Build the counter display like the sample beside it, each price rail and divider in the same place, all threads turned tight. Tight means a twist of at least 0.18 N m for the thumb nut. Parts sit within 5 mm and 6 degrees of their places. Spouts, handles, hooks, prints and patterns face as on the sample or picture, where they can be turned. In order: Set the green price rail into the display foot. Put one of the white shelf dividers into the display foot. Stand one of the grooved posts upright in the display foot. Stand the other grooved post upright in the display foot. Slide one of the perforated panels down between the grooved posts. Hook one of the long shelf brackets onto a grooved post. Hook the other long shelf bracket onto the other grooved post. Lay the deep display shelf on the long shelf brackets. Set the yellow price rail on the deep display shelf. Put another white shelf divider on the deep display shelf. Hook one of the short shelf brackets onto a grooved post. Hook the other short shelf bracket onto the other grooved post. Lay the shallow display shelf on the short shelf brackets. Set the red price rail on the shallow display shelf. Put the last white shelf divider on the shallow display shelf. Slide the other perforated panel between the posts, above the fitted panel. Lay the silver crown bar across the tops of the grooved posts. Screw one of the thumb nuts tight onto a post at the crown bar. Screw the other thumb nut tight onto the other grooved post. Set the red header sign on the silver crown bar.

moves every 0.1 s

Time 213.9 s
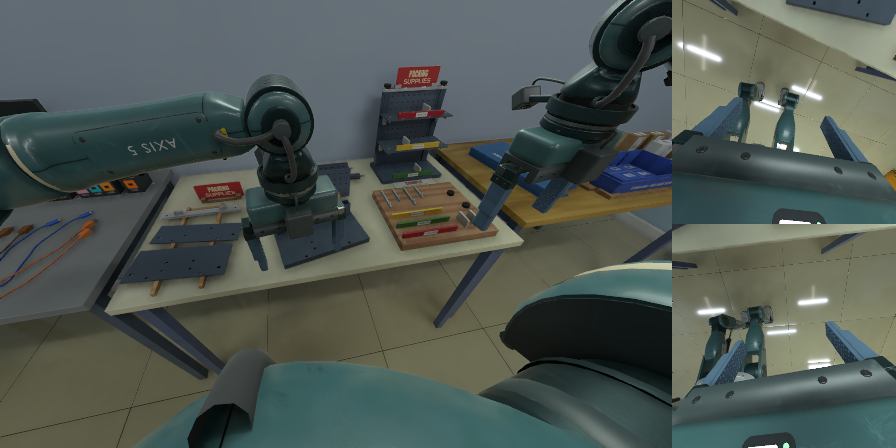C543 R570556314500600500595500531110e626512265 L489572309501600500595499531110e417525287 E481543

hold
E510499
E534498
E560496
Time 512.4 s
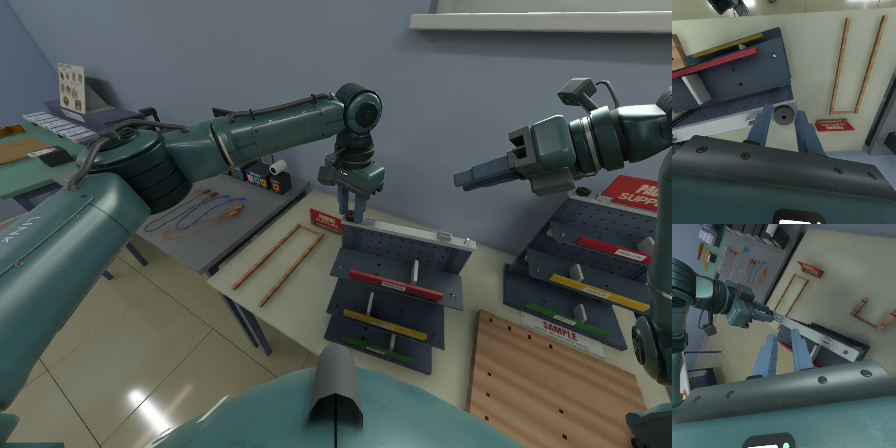C542 R554548329439564548579551534020e614576272 L512579344501600501428500569033e443533312 E500542

L500500500500449499500e499498500
L501500500500444500500
L500500500499443500500
L500500500499443499500
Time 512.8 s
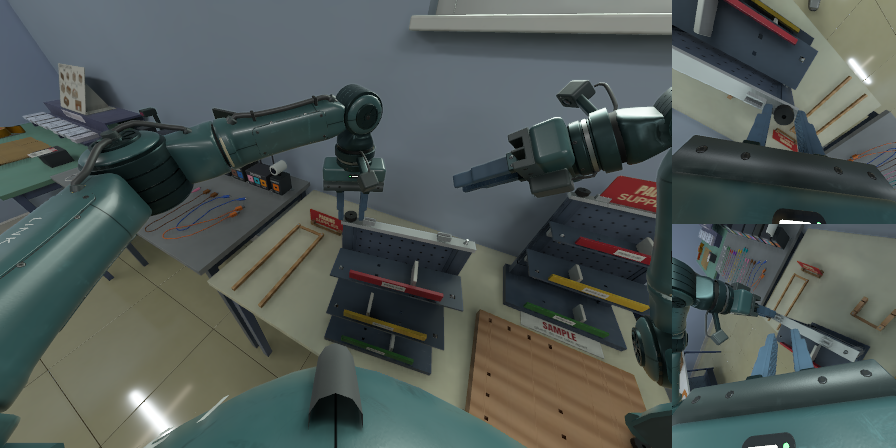C542 R554549329439564548580550534020e614576272 L512579344500600501400500496033e444534313 E500542

L500500500500442499500e500497500
L500500500500442499500
L500499500500443499500
L500500500500443499500
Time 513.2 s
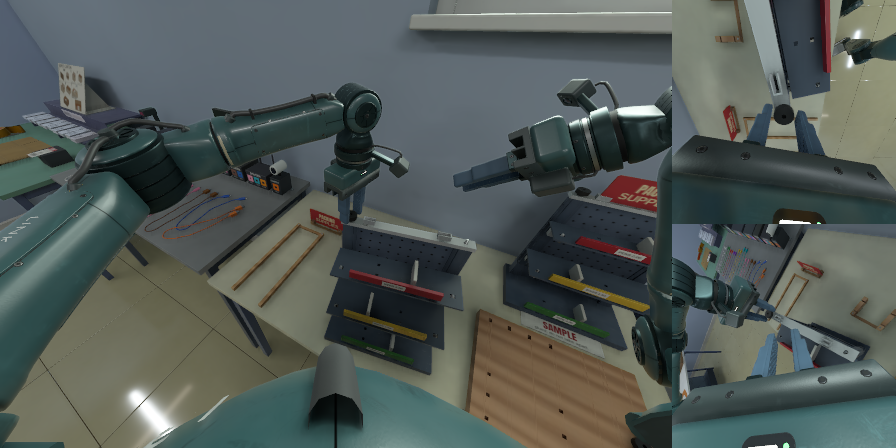C542 R554548329439564548579551534020e614576272 L512579344501600501438501421033e443533312 E500542

L500501500499443499500e500498500
L500500500499443499500
L499499500500442500500
L500500500500443500500
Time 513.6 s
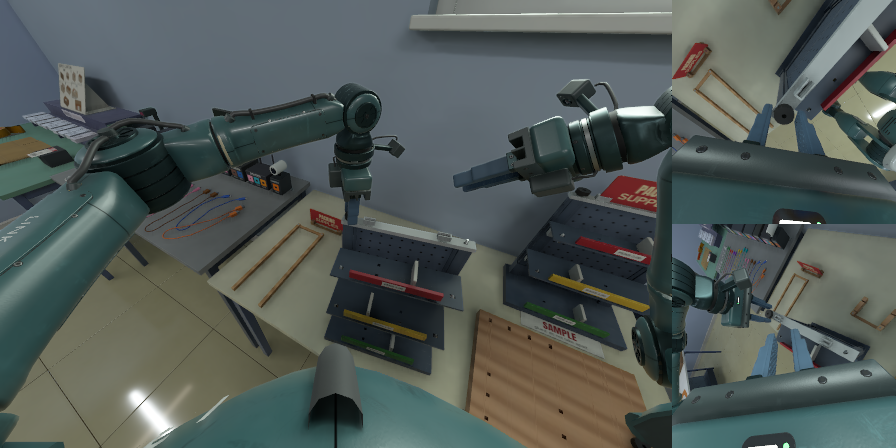C542 R554548329439564548579551534020e614576272 L512579344500600501519501402033e443533312 E500542

L500501500500443499500e500498500
L500501500499443499500
L500500500499442499500
L501500500500443499500
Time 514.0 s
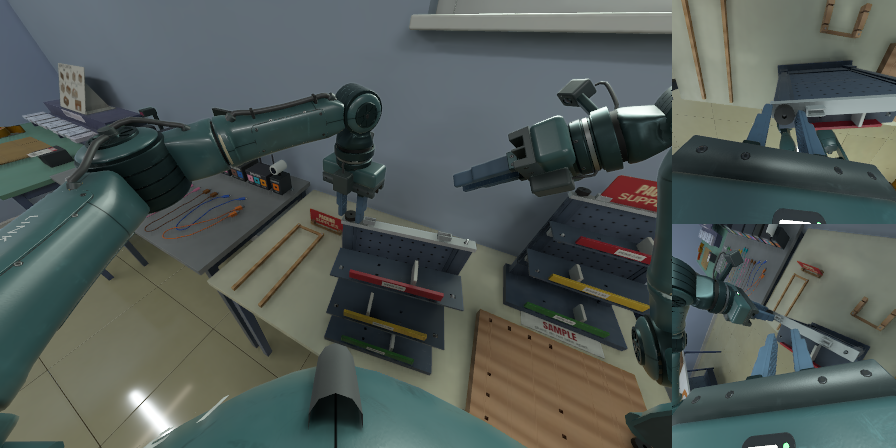C542 R554548329439564548579551534020e614576272 L512579344500600501587500450033e444533312 E500542

L500500500500443499500e499497500
L500500500500443499500
L499500500500442499500
L500500499500443499500
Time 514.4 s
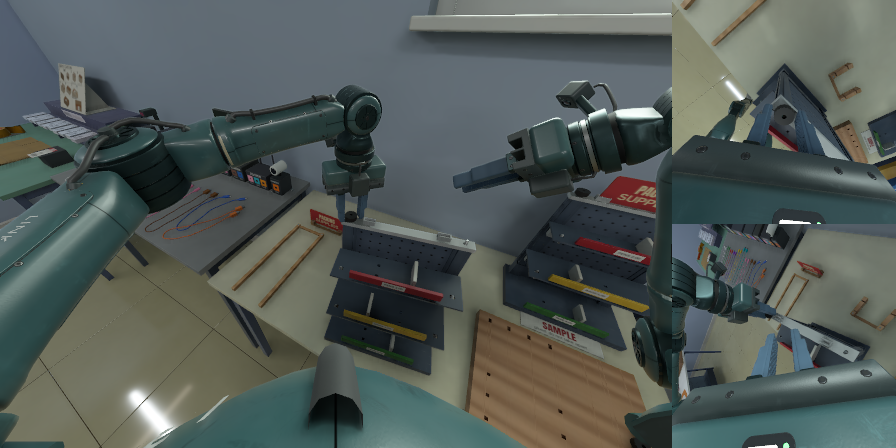C542 R554549329439564548580550534020e614577272 L512579344500600501594499534033e443533312 E500542

L500500500500443499500e500498500
L500500500499443499500
L500500500499442499500
L500500500500442499500e500497500
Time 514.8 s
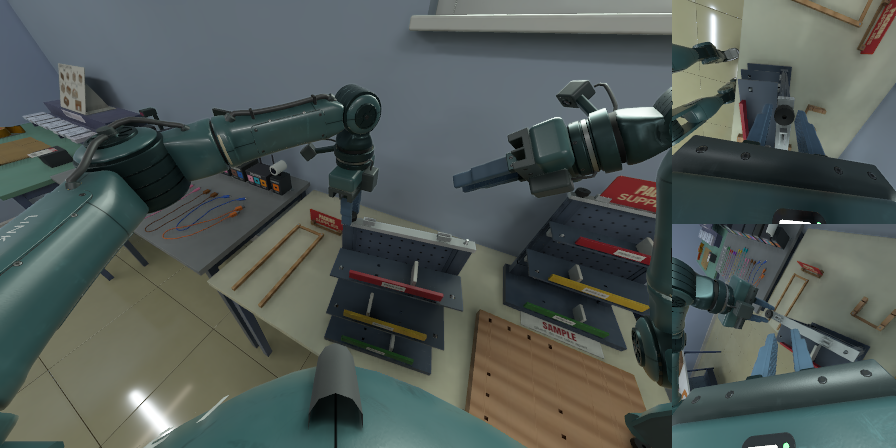C542 R554549329439564548579551534020e614576272 L512579344500600501536499593033e443533312 E500542

L500500500500456499488
L500499500500479500500
L500500500500494500500
hold
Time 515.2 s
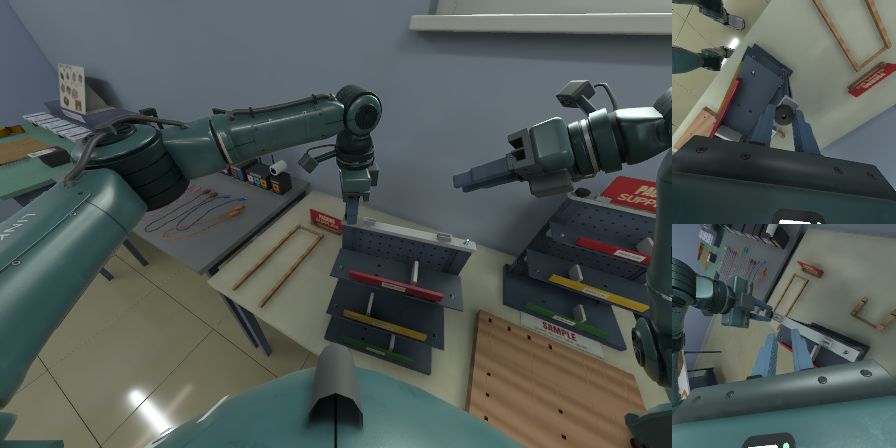C542 R554549329439564548579551534020e614576272 L512579344501600501496499600025e443532312 E500542

L500500500500513500500
L500500500500536501495
L500500500500552501500
L500500500500557501500e501500500
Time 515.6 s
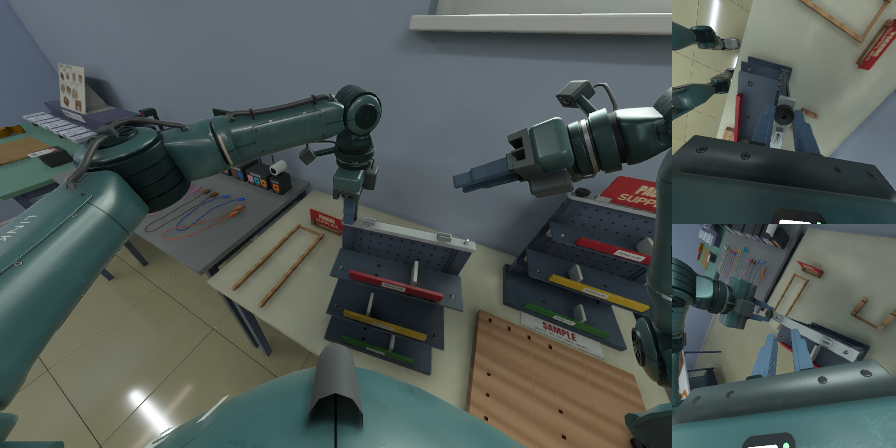C542 R554549329439564548579551534020e614576272 L512579344501600501540499591025e443533312 E500542

L500500500501557501500
L500500500501557501500
L500500500500557501500e501499500
L500500500500558501500
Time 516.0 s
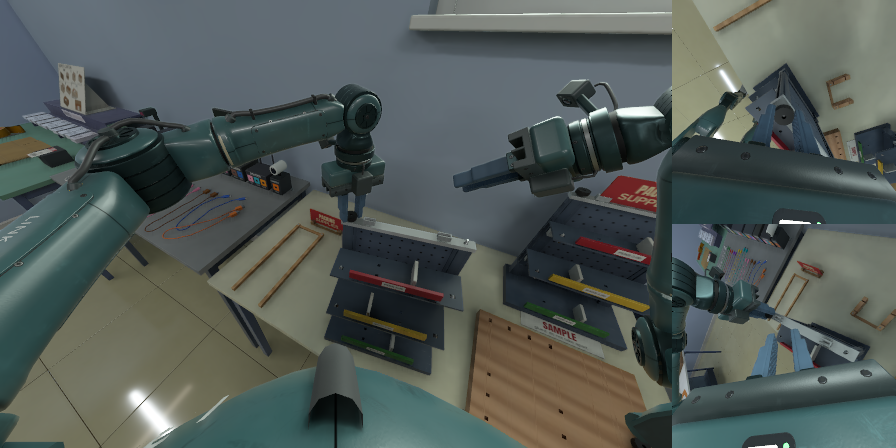C542 R554548329439564548579551534020e614576272 L512579344500600501596499529025e444532312 E500542

L500500500501558501500
L500500500501557501500
L500500500500557501500e498498499
L500500500500557501500
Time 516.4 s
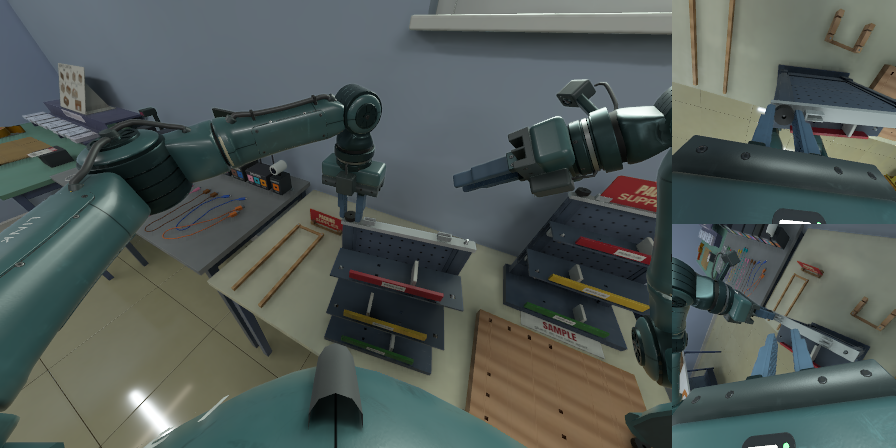C542 R554549329439564548579551534020e614576272 L512579344500600501585500447025e444533312 E500542

L500500500500558501500
L500500499501559501500
L500500499501559501500e500498500
L500500499500559501500
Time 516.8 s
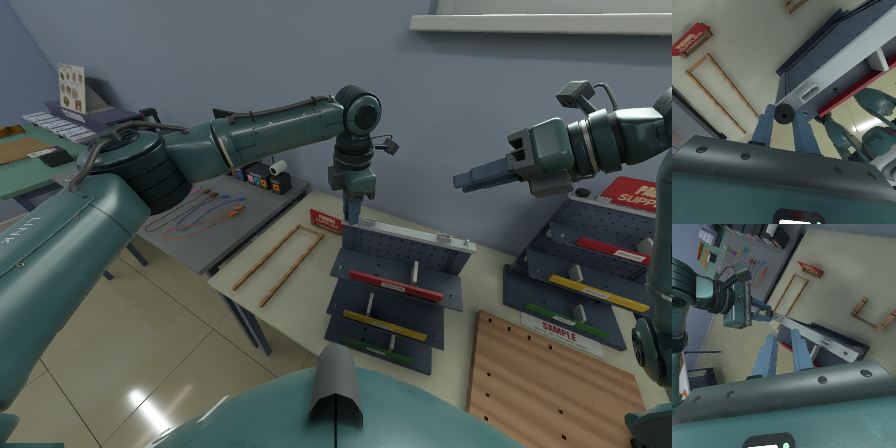C542 R554549329439564548580550534020e614576272 L512579344501600501516501401025e444533312 E500542

L501500499500559501500
L501500499500560501500
L501500498500560501500e501498500
L501500499500560500500
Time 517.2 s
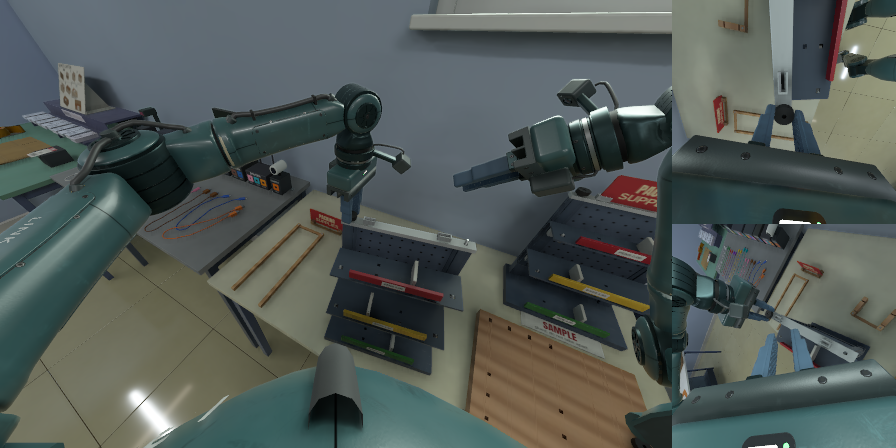C542 R554548329439564548579551534020e614576272 L512579344500600501436501423026e444533312 E500542

L500500499500559500500
L499500499501560501500
L500500500501559501500e498499499
L500500500501560501500
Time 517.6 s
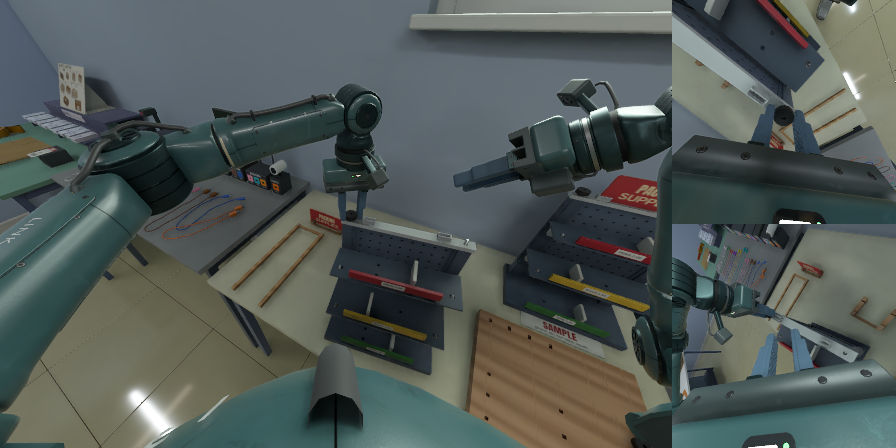C542 R554548329439564548579551534020e614576272 L512579344500600501400500498026e444533312 E500542

L499500500500560501500
L500500500500559501500
L501500500500547500500e500498500
L502500499500524500500
